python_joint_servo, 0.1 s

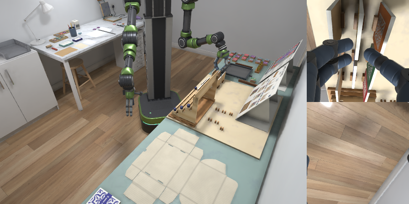R joints 10 54 21 2 -104 3, 691 -326 42, 19 -3 -98, 96 -22 19, 126, tips 0 -75 146, 12 74 147, -12 74 147. L joints 29 -8 126 -3 -77 -161, 428 392 123, 13 -12 -98, 71 71 0, 14, tips 0 17 145, 12 -14 146, -12 -15 147. Torso joints 603. Base. Camera 1759 -322 914, -78 11 -61, 16 99 -3
right.servo_j([0.176, 0.937, 0.366, 0.033, -1.807, 0.046])
right.gripper.move(0.126)
right.move_thumb(0.000, -0.075, 0.146)
right.move_index(0.012, 0.074, 0.147)
right.move_middle(-0.012, 0.074, 0.147)
left.servo_j([0.507, -0.141, 2.195, -0.049, -1.336, -2.802])
left.gripper.move(0.014)
left.move_thumb(0.000, 0.017, 0.145)
left.move_index(0.012, -0.014, 0.146)
left.move_middle(-0.012, -0.015, 0.147)
torso.move(0.603)
base.move(0.000, 0.000, 0.000)

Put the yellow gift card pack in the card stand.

left.servo_j([0.513, -0.142, 2.192, -0.048, -1.331, -2.808])
left.move_thumb(0.000, 0.016, 0.146)
